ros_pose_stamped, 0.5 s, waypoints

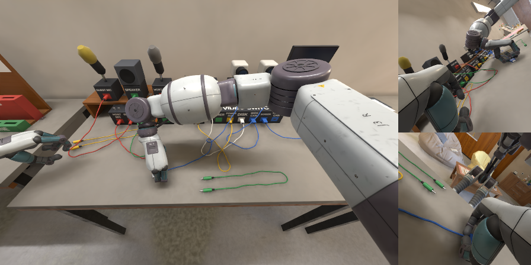R 503 140 -1, -1 2 -100, -97 -26 0, 0, tips 24 46 133, 28 67 135, 8 54 90. L 550 511 67, 32 -39 -86, -54 68 -50, 9, tips 24 -37 133, 26 -79 135, 9 -54 93. Base. Head 0 45. Camera 247 0 481, 71 0 -71, 0 -100 0
right_pose: {position: {x: 0.5031, y: 0.1396, z: -0.0007}, orientation: {x: -0.793, y: 0.609, z: 0.010, w: 0.006}}
right_gripper: {position: 0.0000}
right_thumb: {thumb_x: 0.0240, thumb_y: 0.0464, thumb_z: 0.1334}
right_index: {index_x: 0.0276, index_y: 0.0669, index_z: 0.1351}
right_middle: {middle_x: 0.0084, middle_y: 0.0542, middle_z: 0.0900}
left_pose: {position: {x: 0.5497, y: 0.5108, z: 0.0672}, orientation: {x: -0.318, y: 0.911, z: -0.245, w: 0.089}}
left_gripper: {position: 0.0091}
left_thumb: {thumb_x: 0.0243, thumb_y: -0.0372, thumb_z: 0.1332}
left_index: {index_x: 0.0262, index_y: -0.0794, index_z: 0.1352}
left_middle: {middle_x: 0.0087, middle_y: -0.0539, middle_z: 0.0928}
base: {forward: 0.0000, left: 0.0000, turn_left: 0.000}
head: {pan: 0.000, tilt: 0.785}

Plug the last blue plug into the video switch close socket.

right_pose: {position: {x: 0.5034, y: 0.1395, z: 0.0106}, orientation: {x: -0.793, y: 0.609, z: 0.010, w: 0.006}}
right_thumb: {thumb_x: 0.0242, thumb_y: 0.0501, thumb_z: 0.1320}
right_index: {index_x: 0.0279, index_y: 0.0634, index_z: 0.1344}
right_middle: {middle_x: 0.0091, middle_y: 0.0541, middle_z: 0.0886}
left_pose: {position: {x: 0.5495, y: 0.5104, z: 0.0666}, orientation: {x: -0.318, y: 0.911, z: -0.245, w: 0.089}}
left_gripper: {position: 0.0088}
left_thumb: {thumb_x: 0.0245, thumb_y: -0.0373, thumb_z: 0.1333}
left_index: {index_x: 0.0263, index_y: -0.0800, index_z: 0.1351}
left_middle: {middle_x: 0.0088, middle_y: -0.0539, middle_z: 0.0925}
